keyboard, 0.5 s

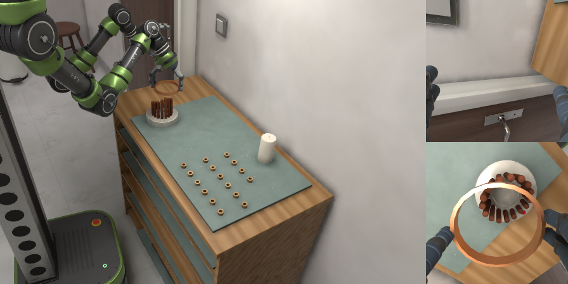R -140 788 1328, 0 100 0, -98 0 21, 99, tips 0 -58 145, 12 58 146, -12 58 146. L -188 700 1554, 77 38 52, -31 93 -22, 126, tips 0 75 145, 12 -74 147, -12 -74 147. Base. Camera 1825, 4 63 78, 100 -6 0

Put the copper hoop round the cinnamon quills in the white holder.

R> a13 f1 s4 q20 x15
